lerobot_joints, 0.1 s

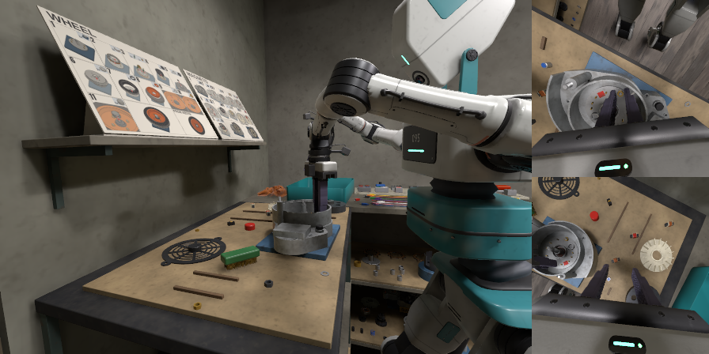R joints 125 75 -98 121 -82 90 -142, 428 -321 1063, 37 5 -93, 14 -99 0, 54. L joints 111 -3 -104 86 -67 78 109, 389 -83 942, 0 1 -100, -43 90 0, 19. Torso joints 327. Base. Camera 413 709 1153, 18 -98 -11, -98 -18 -3
{"right_j1.pos": 125.2, "right_j2.pos": 75.1, "right_j3.pos": -98.0, "right_j4.pos": 121.3, "right_j5.pos": -82.4, "right_j6.pos": 90.5, "right_j7.pos": -141.5, "right_grip.pos": 42, "left_j1.pos": 111.2, "left_j2.pos": -2.8, "left_j3.pos": -103.9, "left_j4.pos": 86.4, "left_j5.pos": -67.4, "left_j6.pos": 77.7, "left_j7.pos": 109.2, "left_grip.pos": 15, "t1.pos": 327.4, "forward.pos": 0.0, "left.pos": 0.0, "turn_left.pos": 0.0}

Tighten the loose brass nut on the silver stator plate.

{"right_j1.pos": 125.2, "right_j2.pos": 75.2, "right_j3.pos": -98.0, "right_j4.pos": 121.3, "right_j5.pos": -82.4, "right_j6.pos": 90.5, "right_j7.pos": -141.5, "right_grip.pos": 42, "left_j1.pos": 113.2, "left_j2.pos": -3.3, "left_j3.pos": -106.3, "left_j4.pos": 86.3, "left_j5.pos": -64.9, "left_j6.pos": 75.6, "left_j7.pos": 132.2, "left_grip.pos": 15, "t1.pos": 327.4, "forward.pos": 0.0, "left.pos": 0.0, "turn_left.pos": 0.0}
